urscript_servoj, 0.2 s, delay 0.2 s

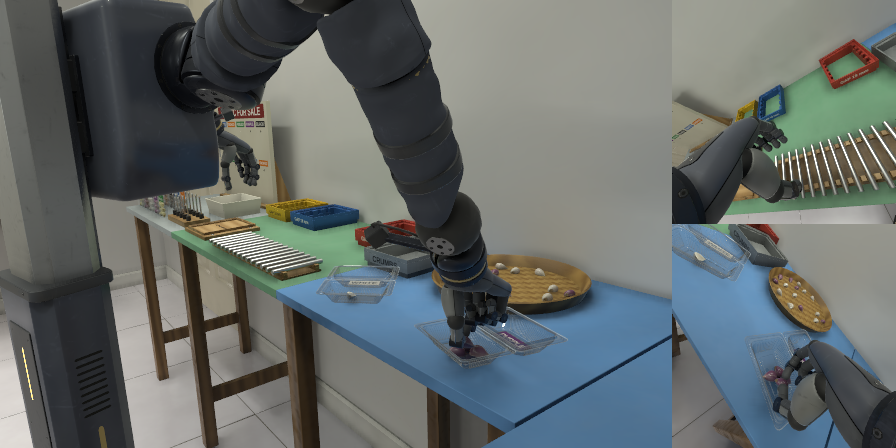R joints 64 118 -121 119 -23 2 92, 221 -492 26, 0 0 -100, 99 16 0, 2, tips 18 34 106, 19 57 107, 6 44 64, -10 43 56, -22 41 52. L joints 80 69 -88 142 45 -78 78, 420 220 185, 0 0 -100, -100 0 0, 60, tips 15 -10 124, 21 -84 125, 4 -84 125, -12 -85 122, -27 -87 109. Torso joints 698. Camera -387 -807 352, 73 65 -22, 66 -75 -5
servoj([1.1142, 2.0672, -2.1129, 2.0730, -0.4095, 0.0280, 1.6016]) # right
rq_move(250) # right
set_thumb([0.018, 0.034, 0.106]) # right
set_index([0.019, 0.057, 0.107]) # right
set_middle([0.006, 0.044, 0.064]) # right
set_ring([-0.010, 0.043, 0.056]) # right
set_little([-0.022, 0.041, 0.052]) # right
servoj([1.3892, 1.2000, -1.5429, 2.4715, 0.7922, -1.3643, 1.3551]) # left
rq_move(97) # left
set_thumb([0.015, -0.010, 0.124]) # left
set_index([0.021, -0.084, 0.125]) # left
set_middle([0.004, -0.084, 0.125]) # left
set_ring([-0.012, -0.085, 0.122]) # left
set_little([-0.027, -0.087, 0.109]) # left
set_torso([0.698])

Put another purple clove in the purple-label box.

servoj([1.1578, 2.0517, -2.1610, 2.0522, -0.4098, 0.0253, 1.5893]) # right
rq_move(253) # right
set_thumb([0.018, 0.037, 0.105]) # right
set_index([0.020, 0.053, 0.106]) # right
set_little([-0.021, 0.041, 0.052]) # right
servoj([1.3891, 1.1989, -1.5433, 2.4710, 0.7914, -1.3650, 1.3554]) # left
set_thumb([0.015, -0.009, 0.124]) # left
set_index([0.021, -0.085, 0.125]) # left
